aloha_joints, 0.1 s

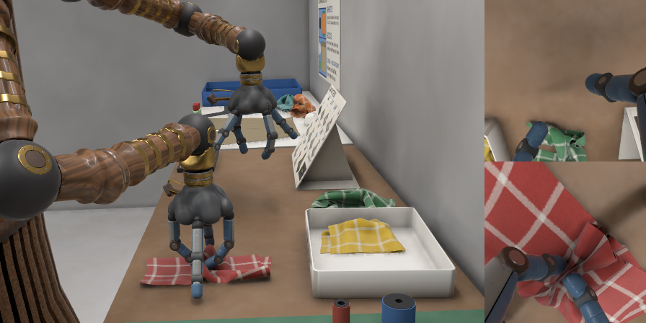R joints 66 48 -120 121 39 -91 66, 438 -150 16, 0 0 -100, 100 1 0, 1, tips 0 -12 175, 120 0 176, 0 8 172, -129 0 171. L joints 61 76 -108 122 68 -82 15, 540 247 164, 1 0 -100, -65 76 -1, 70, tips 0 45 179, 146 0 158, 0 -45 179, -146 0 157. Torso joints 459. Base. Camera 589 -1220 522, -6 97 -26, 100 5 -4
[1.064, 1.332, -1.889, 2.127, 1.190, -1.430, 0.263, 0.36, 0.000, 0.045, 0.179, 0.146, 0.000, 0.158, 0.000, -0.045, 0.179, -0.146, 0.000, 0.157, 1.158, 0.832, -2.098, 2.113, 0.688, -1.596, 1.144, 0.00, 0.000, -0.012, 0.175, 0.120, 0.000, 0.176, 0.000, 0.008, 0.172, -0.129, 0.000, 0.171, 0.459, 0.000, 0.000, 0.000]

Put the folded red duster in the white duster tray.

[1.064, 1.332, -1.888, 2.127, 1.191, -1.430, 0.263, 0.36, 0.000, 0.045, 0.179, 0.146, 0.000, 0.158, 0.000, -0.045, 0.179, -0.146, 0.000, 0.157, 1.158, 0.832, -2.099, 2.112, 0.687, -1.595, 1.144, 0.00, 0.000, 0.003, 0.165, 0.118, 0.000, 0.176, 0.000, -0.011, 0.158, -0.130, 0.000, 0.170, 0.459, 0.000, 0.000, 0.000]
